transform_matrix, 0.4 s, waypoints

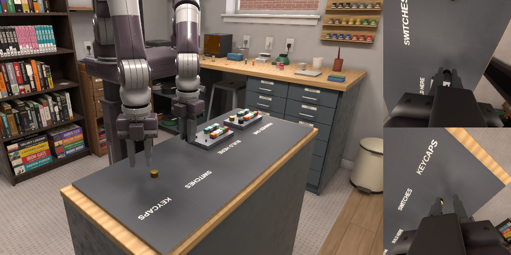R 417 -377 926, 1 -1 -100, -69 -72 0, 30. L 396 -172 916, 1 -1 -100, -100 0 -1, 20. Base. Camera 917 -755 1283, -60 69 -40, 75 66 1
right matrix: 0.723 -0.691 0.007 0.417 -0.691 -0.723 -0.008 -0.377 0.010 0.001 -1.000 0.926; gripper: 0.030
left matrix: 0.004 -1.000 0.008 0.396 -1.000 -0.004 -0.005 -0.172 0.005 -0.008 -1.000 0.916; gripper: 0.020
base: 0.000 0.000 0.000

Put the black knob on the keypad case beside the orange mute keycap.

right matrix: 0.852 -0.523 0.013 0.418 -0.523 -0.852 -0.003 -0.337 0.012 -0.004 -1.000 0.908
left matrix: 0.001 -1.000 0.007 0.411 -1.000 -0.001 0.005 -0.106 -0.005 -0.007 -1.000 0.916; gripper: 0.000
base: 0.000 -0.001 0.000
